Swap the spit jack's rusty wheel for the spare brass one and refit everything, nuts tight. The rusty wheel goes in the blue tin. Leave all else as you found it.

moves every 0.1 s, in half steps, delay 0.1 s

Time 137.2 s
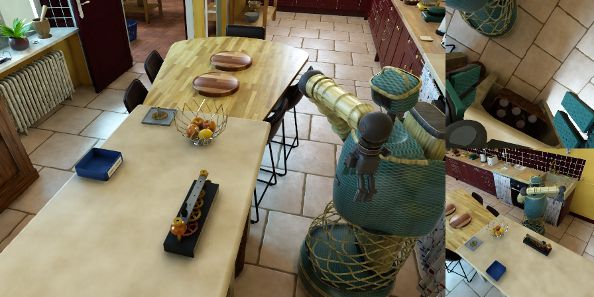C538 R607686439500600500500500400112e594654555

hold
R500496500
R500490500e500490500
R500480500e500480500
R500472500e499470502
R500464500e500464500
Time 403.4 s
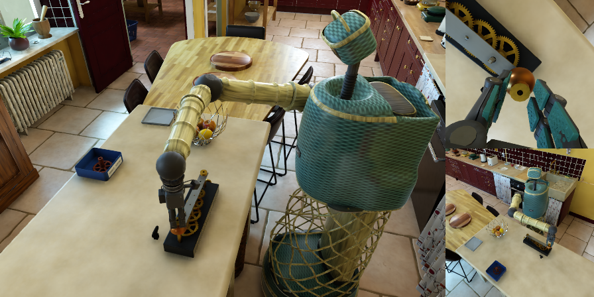C538 R463717434500600500536500407037e487658551

R500500500500400502500
R500500500500432502500
R502500500500474500500
hold
R500500500
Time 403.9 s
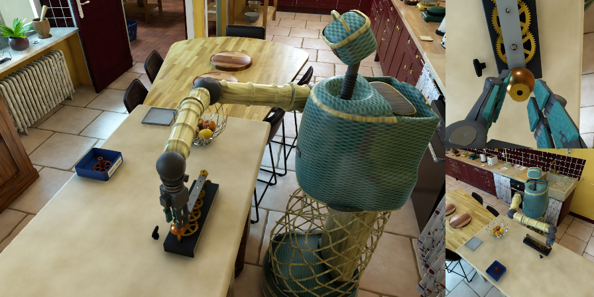C538 R463717434500600500576500435037e486660552

R500500500500500500478
R500500500500506500500
R500500498500516500500
R500498500500546500500
R500498500500582500500
R500498500500598500500
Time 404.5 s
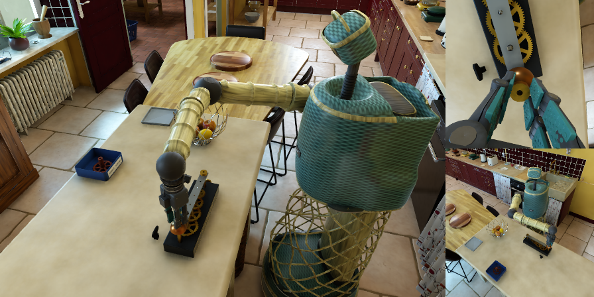C538 R463717434500600500557500418025e487658552

R500498500500602500500
R500498500500602500500
R500498500500602500500
R500498498498604500500
R500498498498604500500
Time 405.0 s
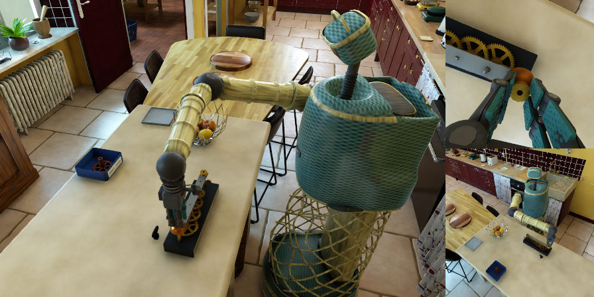C538 R463718434500600500464500407025e489653551

R500498500498602500500
R500498500498602500500e510470497
R500498500498600500500
R500498500500602500500
R498500500500602500500
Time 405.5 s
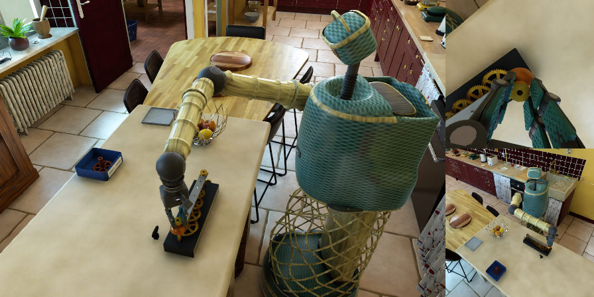C538 R463718434500600500402500478025e491646550

R498500500500602500500
R498500500500602500500
R498500500500604500500
R498500500498606500500e519462489
R498500500498608500500
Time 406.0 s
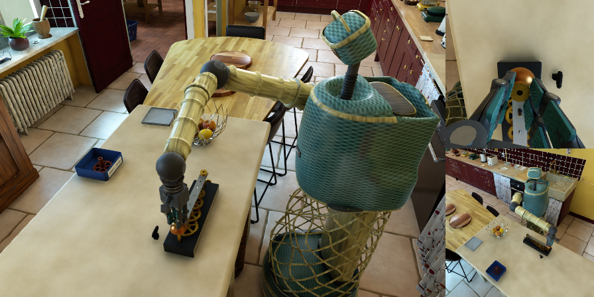C538 R463718434500600500428500570025e496637547

R498500500500608500500
R498500500500608500500
R498500500500608500500
R498500500500606500500
R498500500500606500500
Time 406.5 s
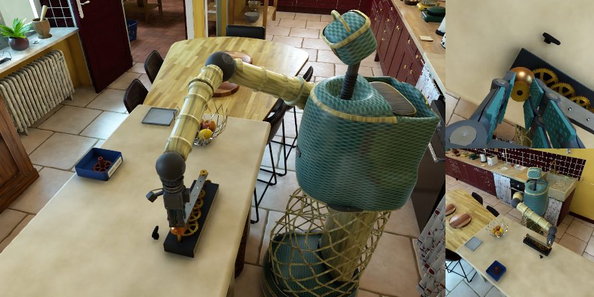C538 R463718434500600500523500597025e502628543

R500500500500608500500e534458476
R500500500500606500500
R500500500500606500500
R500500502502596500500
R500500502502558500500
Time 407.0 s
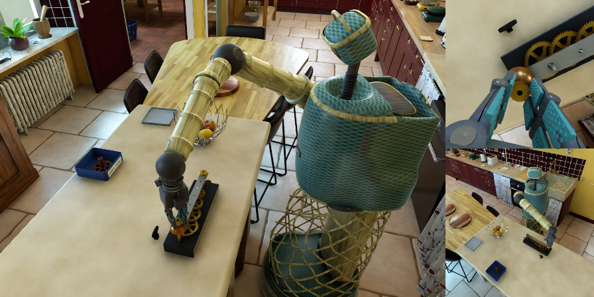C538 R463718434500600499595500532025e510618536

hold
hold
R500500500500492500512
R500500500502456500500e470530524
R500500500502418500500
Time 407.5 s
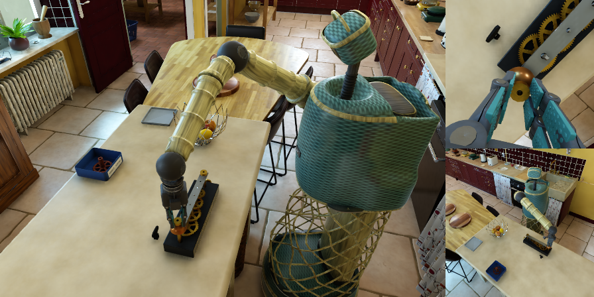C538 R463717434500600500597500523035e508620538

R496502500500400500500
R500500500500396500500
R504498498500396502500
R502498498500396500500
R498500502500398500500
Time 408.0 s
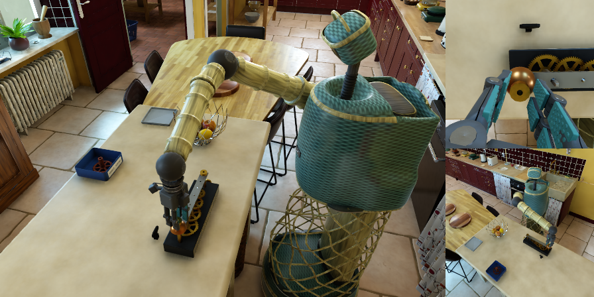C538 R463717433500600500537500593037e499631544

R498502500500398500500
R502500500500396500500
R502500500500396502500
R500500500500398502500
R500500500502398500500
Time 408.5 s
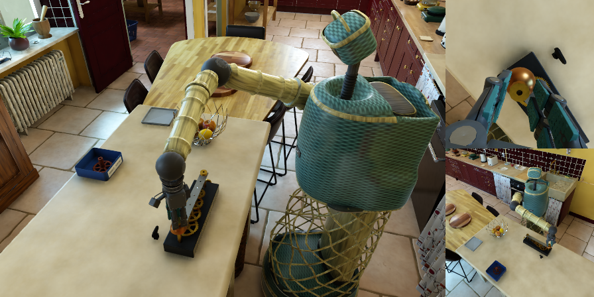C538 R463717434500600500443500582037e494640549

R500500500502396500500
R500500500500396500500
R502500500500402500500e494514504
R500500500500408500500
R502500498500406500500e494514502
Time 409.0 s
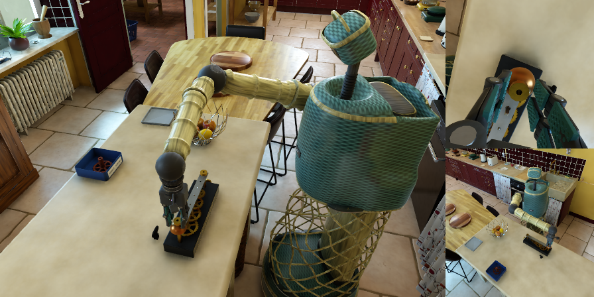C538 R463717434500600500400500500037e491647550

R500502500500402500500
R500500500500398502500
R502500500500396502500
R502500500502396500500
R500500500502398500500
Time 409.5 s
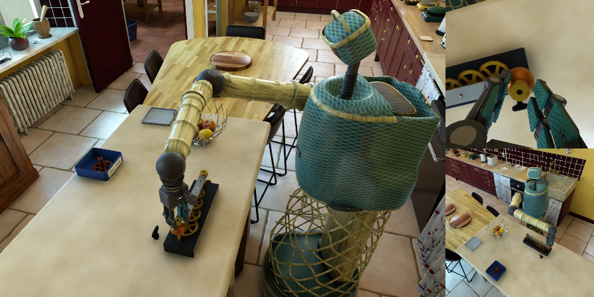C538 R463718434500600499443499418037e489653551

R500500498500398500500
R500500500500396500500
R500498500500396502500
R500500500500398502500
R502500500502428500500
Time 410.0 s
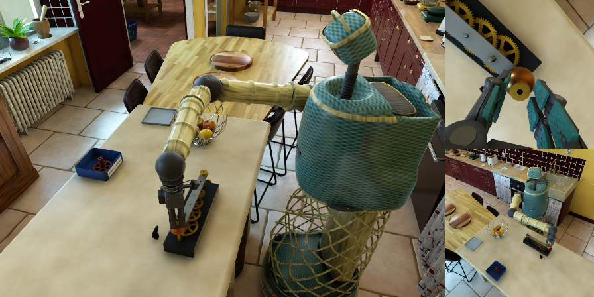C538 R463718434500600499537500407037e487659552

R502500500502470500500
hold
R500500500
R500500500500500500478
R500500500500506500500
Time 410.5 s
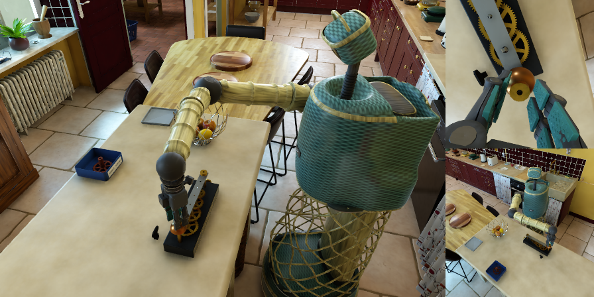C538 R463718434500600500557500418037e487659551

R500500500500516500500
R500500500498544500500
R500500500498578500500
R500500500500596500500
R500500500500602498500
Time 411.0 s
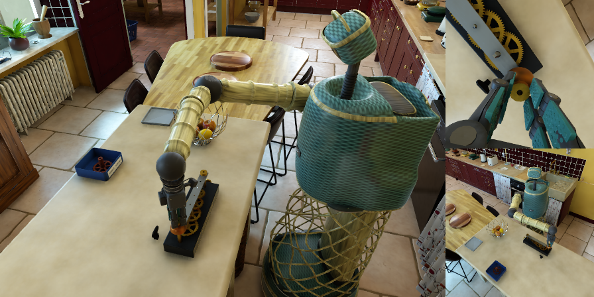C538 R463718434500600500517500402025e487656551

R500500500500602498500
R500500500500602500500
R500500502500602500500
R500500502500602500500
R500500502500600500500
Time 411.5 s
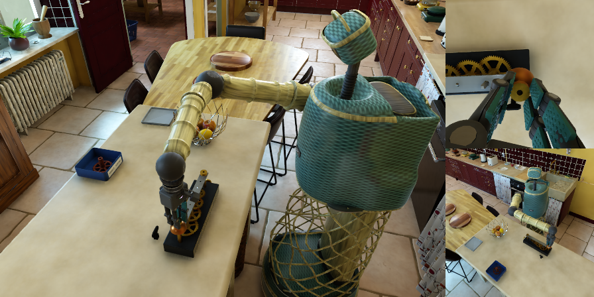C538 R463718434500600500428500430025e489651551

R500500502500602500500
R500500500500602500500
R500500500500602500500
R500500500500602500500e515468491
R500500502500604500500
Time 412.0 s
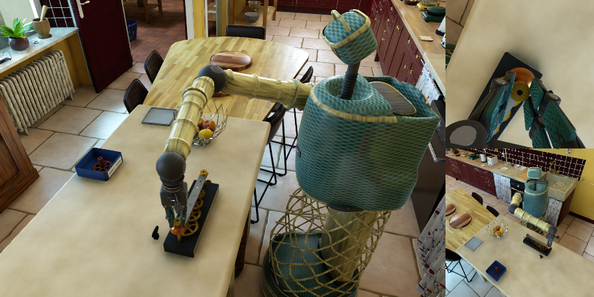C538 R463718434500600500402500520025e492643549

R500500502500606500500
R500500500500606500500
R500500500500608498500e521462487
R500500500500606500500
R500500500500606500500
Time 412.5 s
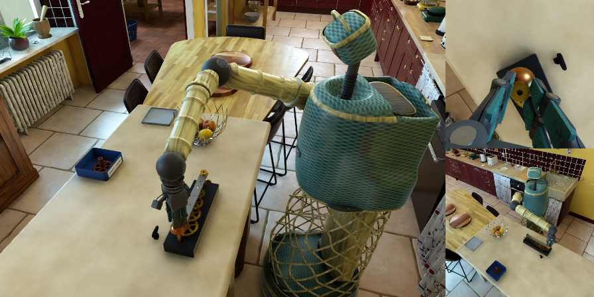C538 R463718434500600500466500594025e497634546

R500500500500608500500
R500500500500606500500
R500500500500606500500
R500500500500606500500
R500500500500608500500e536460472
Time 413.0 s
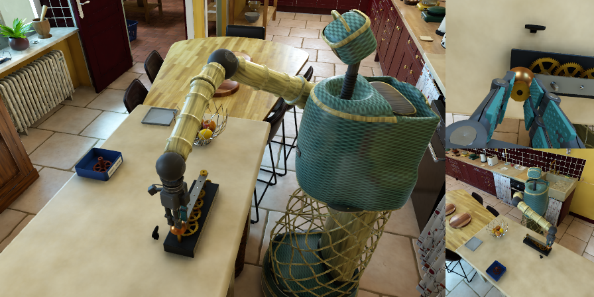C538 R463718434500600499562500578025e504624541

R500500500500598500500
R500498500502558500500
hold
R500498500500506500500
hold
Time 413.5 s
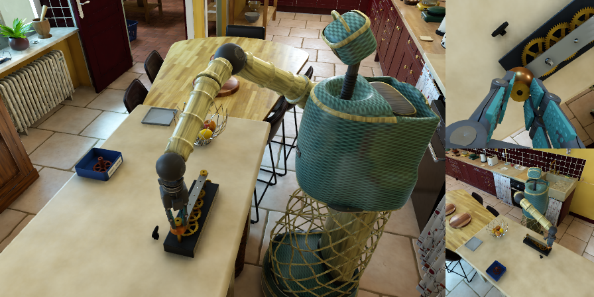C538 R463718434500600500594500535025e509620537

R500498500500504500523
hold
hold
hold
R500494500
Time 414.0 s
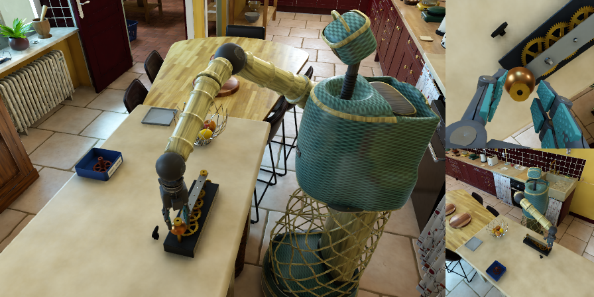C538 R463718434500600500594500533048e509620537

R500470500500498500500e489506519
R496448504500486500500e484506529
R483454511500454500500e480512531
R473474514500424500500
R469500514500410500500
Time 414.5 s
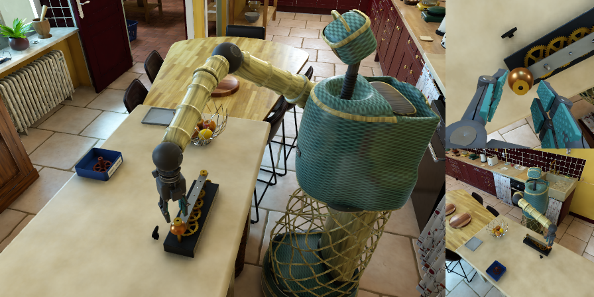C538 R459708435500600500579500562048e504623544

R467514518500404500500
R469520518500404500500
R469520518500406500500
R469520516500404502500
R467520516500404502500
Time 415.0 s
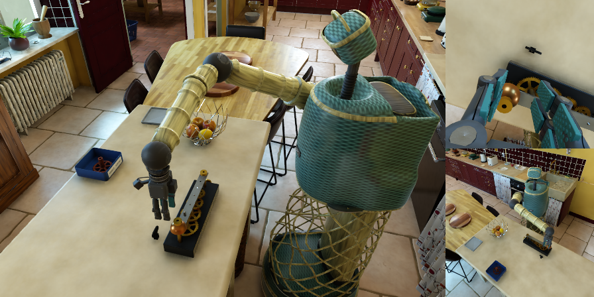C538 R450713440500600500498500600048e495636550

R467518518500406500500
R469520518500406500500
R469520518500406502500
R469524518500406502500e487528509
R471544516500412502500e489528507
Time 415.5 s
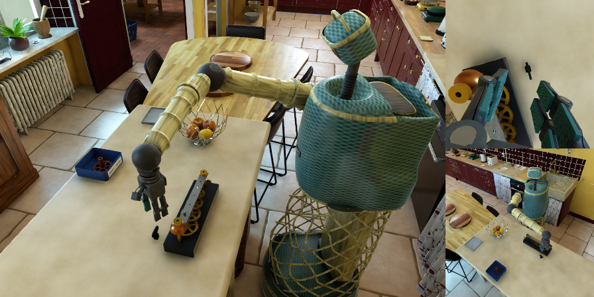C538 R441719445500600499420500560048e490647555

R477564512500426502500
R485566507502454500500
R494554502500482500500
R500528498500496500500
hold
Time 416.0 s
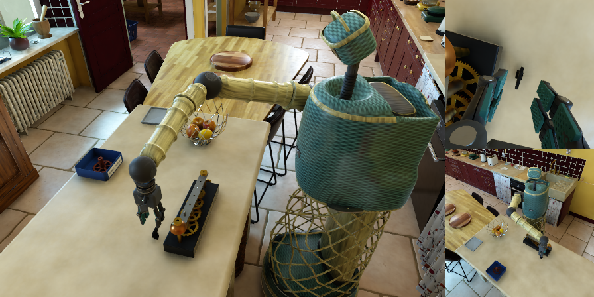C538 R438733447500600500404500527048e487656555

hold
hold
R500522502500498502486
R500546502
R500556500
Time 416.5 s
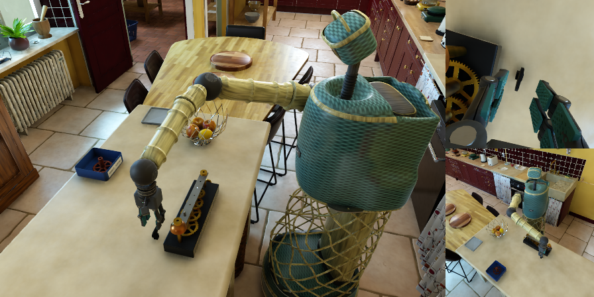C538 R438738447499600500404500526034e486658555

R500556498
R502550500
R502538500
R500520500
hold
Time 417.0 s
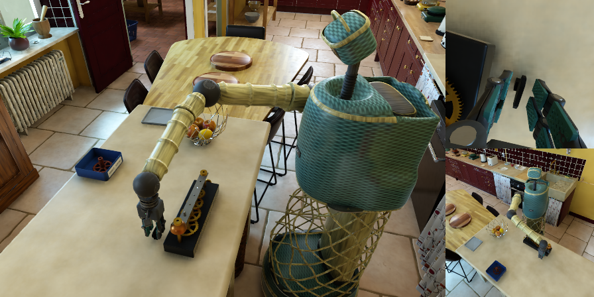C538 R438750447500600500403500526034e485664554

hold
R502498500
hold
hold
R500498500500500500466
hold
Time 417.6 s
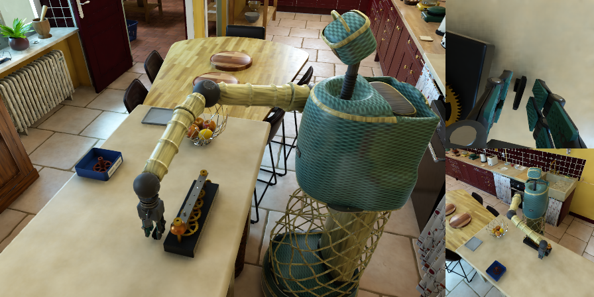C538 R438750447499600500403500526034e485664554

hold
hold
hold
hold
hold
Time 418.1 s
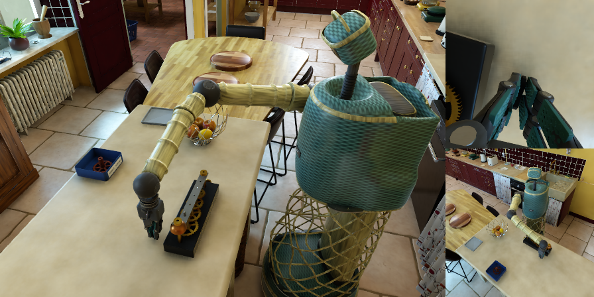C538 R438750447499600500404500526005e485664554

hold
R502486500
R502460500
R508432501
R518414501500500498500
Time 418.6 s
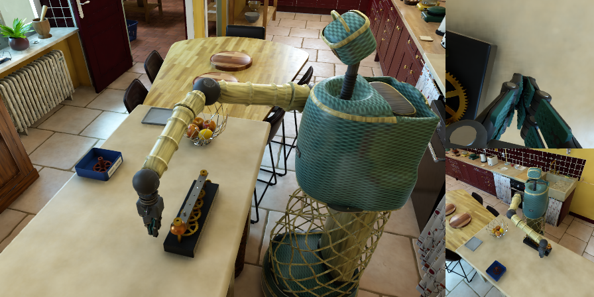C538 R438742447499600500403500526005e486660555

R530406502
R544408503
R558418504
R570426505
R576434505
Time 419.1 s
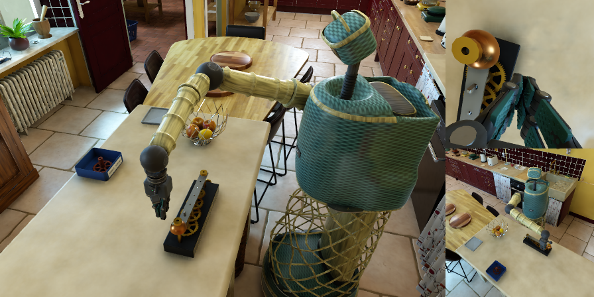C538 R452718448500600500404500526005e489644561

R576438505
R566458505
R548492503
R526512500
R508510499
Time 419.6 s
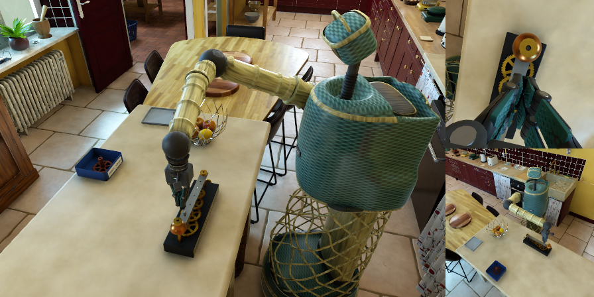C538 R467711449500600500404500526005e492636566

hold
hold
R502510500
R502522500
R500526500
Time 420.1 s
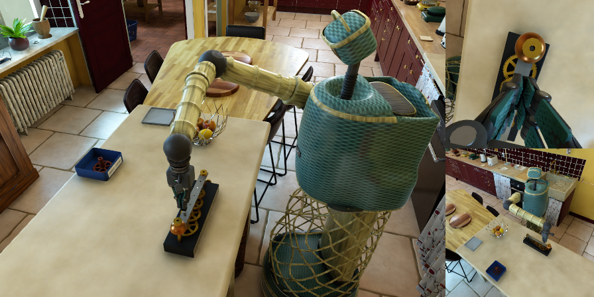C538 R467713449500600500404500526005e491638565

R500520500
hold
R500502500
hold
hold
R500506500
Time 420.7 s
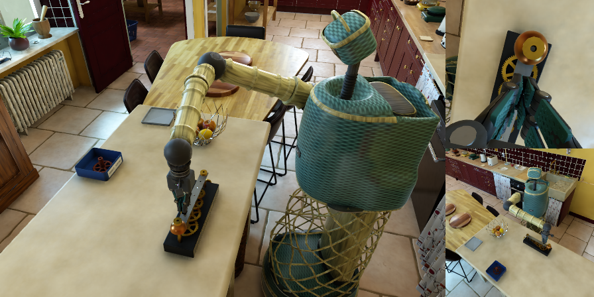C538 R467716449500600500404500526005e491639565

R502514500
R502518500
R500516500
hold
hold
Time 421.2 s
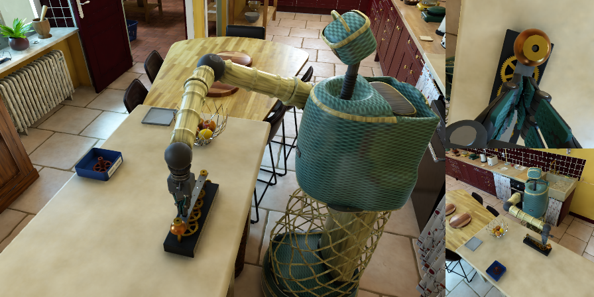C538 R467720449500600500404500526005e490641565

hold
R500500500500500500528
hold
hold
hold
